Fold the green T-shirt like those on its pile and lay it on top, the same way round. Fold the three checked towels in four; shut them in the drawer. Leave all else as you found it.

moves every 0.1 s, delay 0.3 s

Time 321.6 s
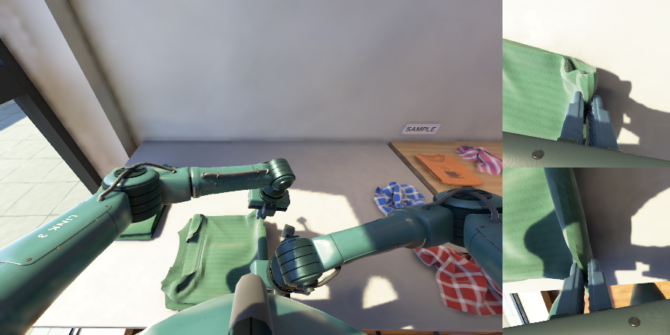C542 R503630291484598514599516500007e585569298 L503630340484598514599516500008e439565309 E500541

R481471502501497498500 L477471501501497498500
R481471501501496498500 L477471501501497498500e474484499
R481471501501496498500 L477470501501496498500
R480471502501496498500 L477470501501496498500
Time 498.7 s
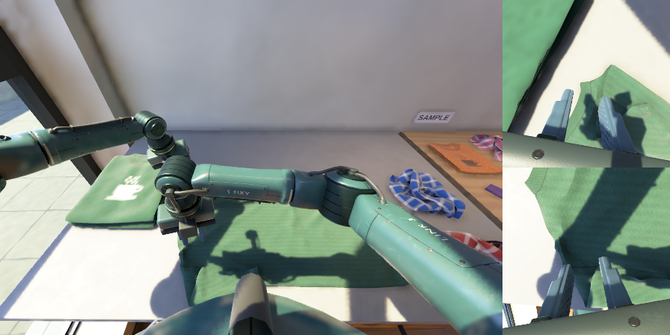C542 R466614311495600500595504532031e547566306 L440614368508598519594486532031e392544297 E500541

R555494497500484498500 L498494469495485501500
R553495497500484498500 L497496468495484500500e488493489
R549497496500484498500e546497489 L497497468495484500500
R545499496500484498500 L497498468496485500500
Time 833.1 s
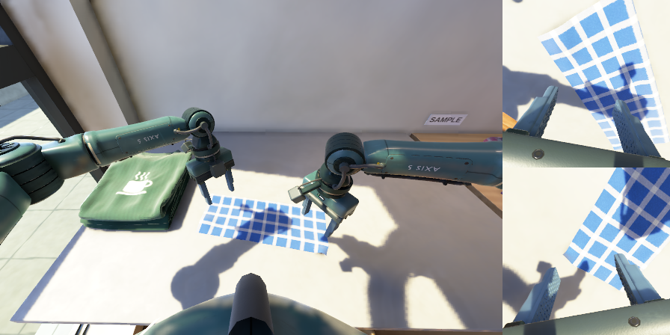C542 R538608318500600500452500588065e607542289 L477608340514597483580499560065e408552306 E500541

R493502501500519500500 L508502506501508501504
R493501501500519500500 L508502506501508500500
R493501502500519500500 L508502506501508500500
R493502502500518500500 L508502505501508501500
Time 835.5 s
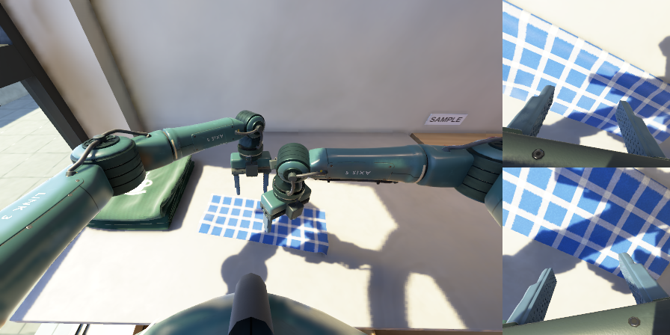C542 R516616324500600504592498539074e588550302 L500615350501599484600499501072e441553312 E500541

R488508503501519500500 L511508501501507500500
R488508502501518501500 L511509501501507500500
R489509502501518501500 L511508501501506500503
R489508502501517500500 L511507500501506500500
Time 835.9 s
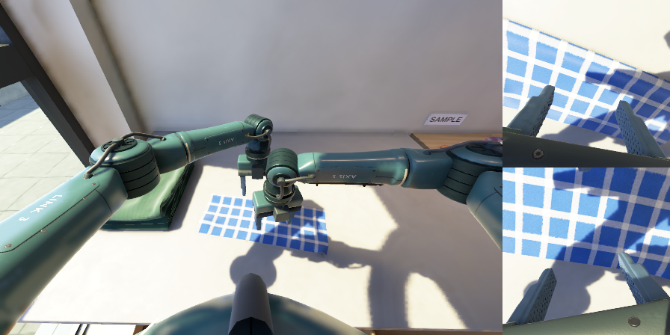C542 R511619325501600506599499512074e583552304 L505619350499599485600499491072e447555311 E500541

R490506502501515500500 L509507500500505500500
R493505501500511501500 L506506500500504500500
R495503501500508501500 L504504500
L503501501501501500500
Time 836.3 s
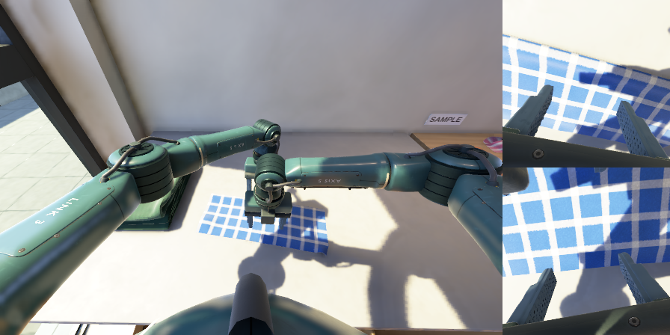C542 R506622326502600507599499488074e579556305 L509622350498599485598499483075e454556310 E500541

R499500500 L501500501
hold
hold
R500503500 L500503500
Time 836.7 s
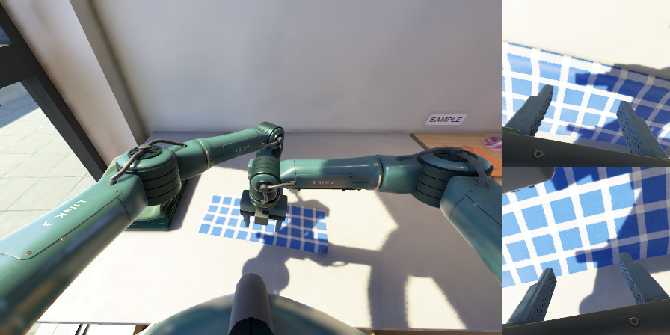C542 R505623326501600507598500480074e577557305 L510623351498599486598500480075e455556310 E500541

R500506501 L500507501
R500510501 L500511501
R500513502 L500513502
R501515502 L500514502
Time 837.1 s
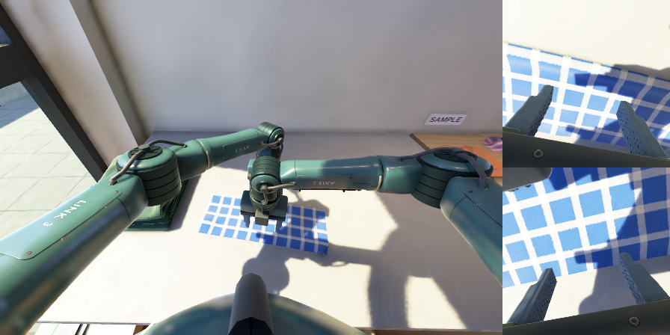C542 R505624326501600507598500481074e577557305 L510624351498599486598500481075e456557309 E500541

R501514502 L500514502
R500512501 L500513502
R500511501 L500512502
R500508501 L500509502
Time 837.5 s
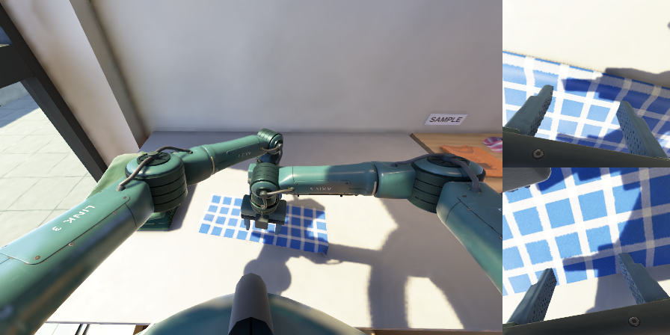C542 R505630327501600506598500481074e577560305 L510630352498599486598499480075e459560308 E500541

R500506501 L500506501
L500503500
L500501500500500500497
hold
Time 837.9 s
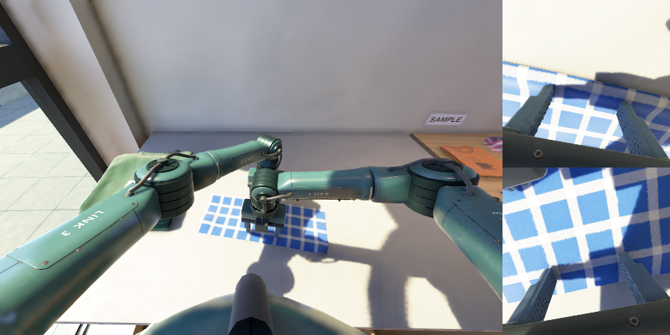C542 R505634327501600507598500481074e576562304 L510634352498599486598499480075e461562307 E500541

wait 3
R500501500 L500501500
R500503500 L500503500500500500503
R500504500 L500504499
R500505501 L500504499
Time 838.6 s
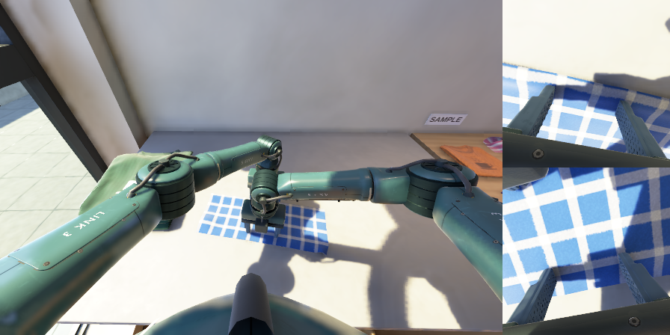C542 R505634327501600507598500481074e576562304 L510634352498599486598499480072e462562306 E500541

L499505500500500500497
R501505500
R501505500500500500500 L499505499499500500490
hold
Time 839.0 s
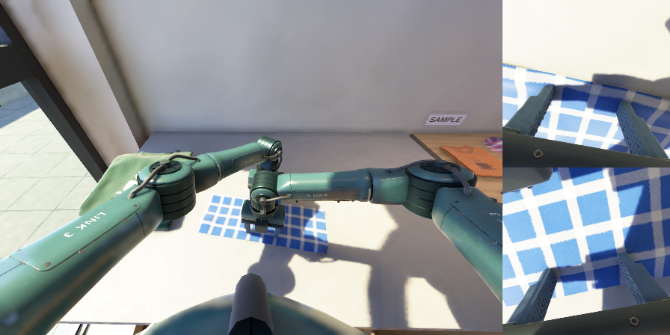C542 R505635328501600507598500481074e576562305 L510635353498599486598500480075e462562307 E500541

R500504500500500500496 L501504499499500499505
hold
hold
R501505500
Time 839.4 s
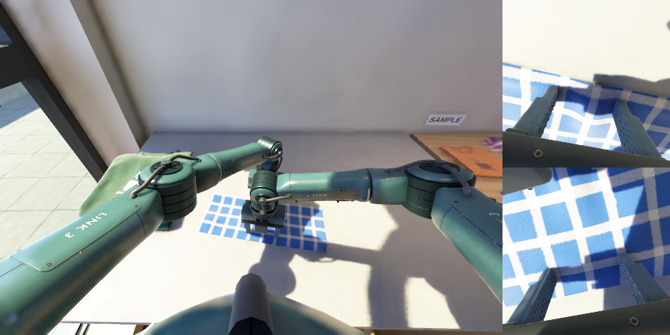C542 R505635328502600507598500481074e576562305 L510635353497599487598501480065e463562307 E500541

R501505500500500500496 L499504500499500500496
hold
R501504500
L500505500
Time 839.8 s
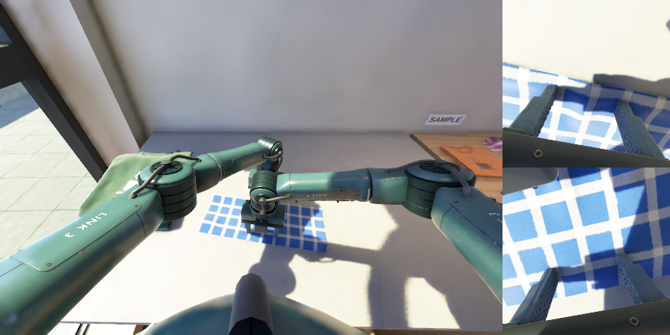C542 R505635328502600507598500481070e576562305 L510635353497599487598500480070e462562306 E500541

R500505500500500500495 L500505500500500499496
hold
hold
L500504499
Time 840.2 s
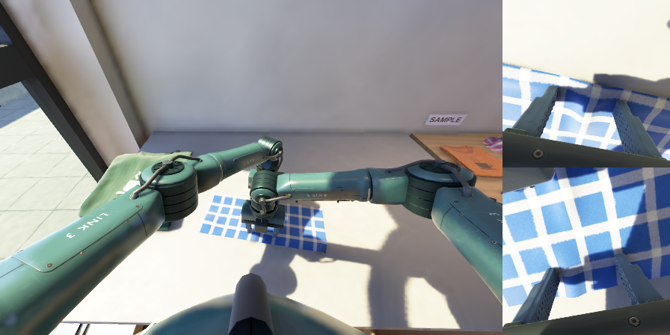C542 R505635328502600507598500481063e576562305 L510635353497599486598501480063e463562306 E500541

R501504500500500500496 L500504499499500499495
hold
R501505500
hold
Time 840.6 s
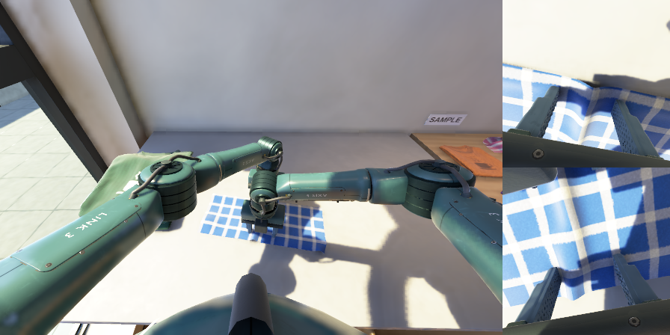C542 R505635328502600507598500481058e576562305 L510635353497599487598500480059e462562307 E500541

R501505500499500500495 L500505500499500500496
hold
hold
hold
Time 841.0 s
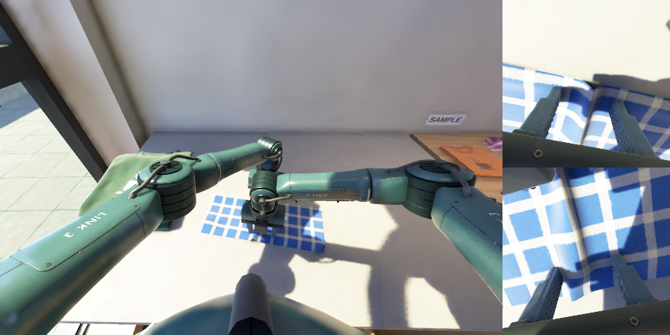C542 R505635328502600508598500481054e576562305 L510635353497599487598500480054e462562307 E500541

R501504500500500500496 L500504499500500499495
hold
R501505500
L500505500
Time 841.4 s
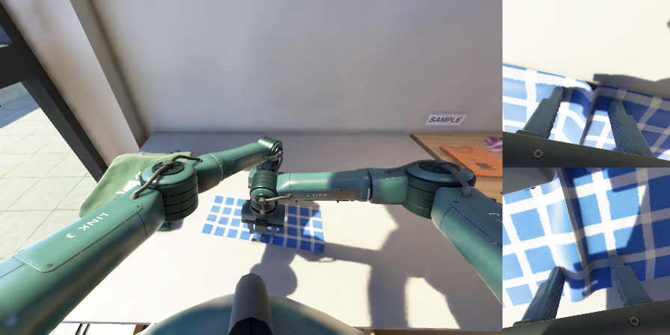C542 R505635328502600507598500481050e576562305 L510635353497599487598500480049e463562306 E500541

R501505500500500500496 L500505500499500500496
hold
hold
hold
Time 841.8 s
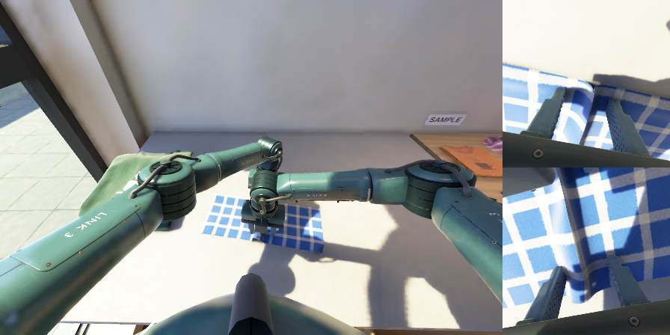C542 R505635328502600507598500481046e576562305 L510635353497599487598501480046e463562306 E500541

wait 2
L500504499
R500504499
R500504499500500500493 L500504500499500499494
hold
L500504499
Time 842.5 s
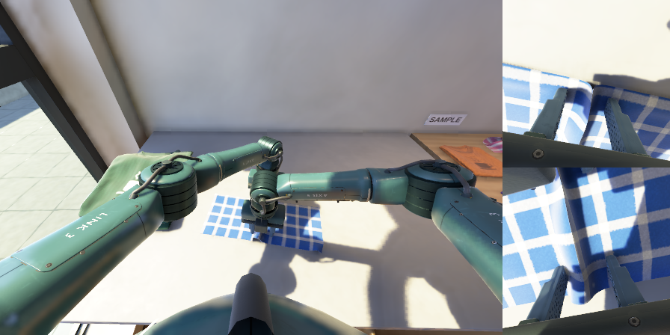C542 R505635328502600507598500481046e576562305 L510635353497599487598501480046e463562306 E500541

R501505500 L500504499500500500500
R501504500499500500494 L500504499500500500494
hold
hold
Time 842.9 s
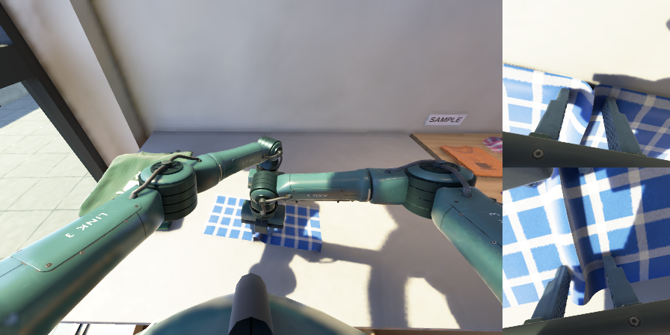C542 R505635328502600508598500481040e576562305 L510635353497599486598500480040e463562306 E500541

hold
R500505500500500500494 L499504500499500499494
hold
R501504499 L500505500
hold
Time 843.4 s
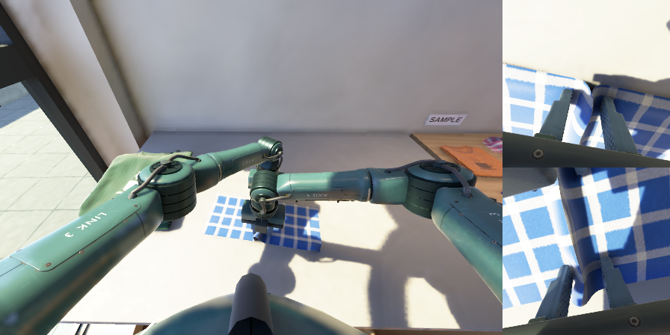C542 R505635328502600507598500481034e576562305 L510635353497599487598500480034e462562306 E500541

R501505500500500500494 L500504500500500500494
hold
hold
R501504499
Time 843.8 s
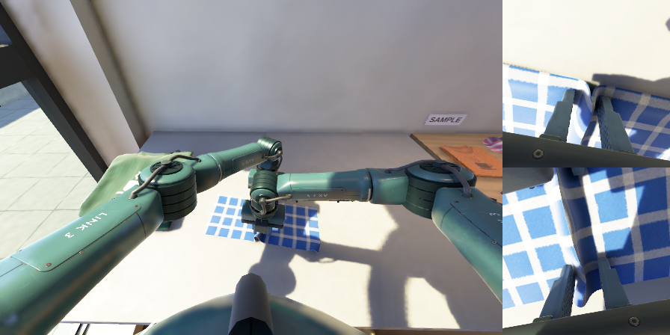C542 R505635328502600507598500481028e576562305 L510635353497599486598500480028e463562306 E500541

R501504499499500500493 L500504499499500500494
hold
R500505500
hold
